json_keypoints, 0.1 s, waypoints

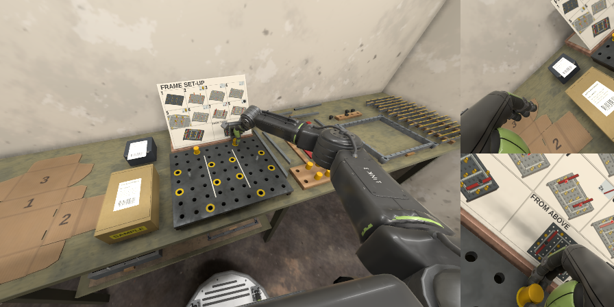R 687 -146 885, 0 0 -100, 98 20 0, 17, tips 15 31 124, 24 63 125, 7 62 125, -10 43 56, -22 42 51. L 302 431 1178, 0 0 -100, -100 0 0, 96, tips 15 12 123, 21 -106 124, 4 -106 125, -13 -107 122, -28 -104 102. Base. Head -10 45. Camera 102 -13 1389, 70 -12 -71, -18 -98 0
{"right": {"points": [686.4, -145.4, 1004.5, 668.4, -149.4, 884.5, 704.8, -142.2, 884.6], "thumb": [14.7, 30.7, 123.8], "index": [23.7, 63.5, 125.3], "middle": [6.5, 62.2, 125.2], "ring": [-10.0, 43.0, 56.1], "little": [-21.9, 41.7, 50.5]}, "left": {"points": [302.5, 430.7, 1298.4, 244.4, 430.7, 1178.4, 360.4, 430.8, 1178.4], "thumb": [15.1, 12.0, 123.1], "index": [21.1, -105.7, 124.2], "middle": [4.0, -106.2, 125.3], "ring": [-12.5, -106.9, 121.5], "little": [-28.1, -104.4, 102.2]}, "base": [0.0, 0.0, 0.000], "head": [-0.176, 0.784]}

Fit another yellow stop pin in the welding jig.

{"right": {"points": [686.3, -145.5, 1003.9, 675.1, -147.3, 883.9, 698.0, -142.8, 884.0], "thumb": [15.2, 32.2, 123.3], "index": [23.8, 62.5, 124.8], "middle": [6.5, 62.1, 124.7], "ring": [-10.1, 43.2, 56.0], "little": [-21.3, 40.9, 52.1]}, "left": {"points": [303.1, 430.8, 1298.3, 244.9, 430.5, 1178.4, 360.9, 430.8, 1178.2]}, "base": [-0.1, 0.2, 0.000], "head": [-0.175, 0.784]}
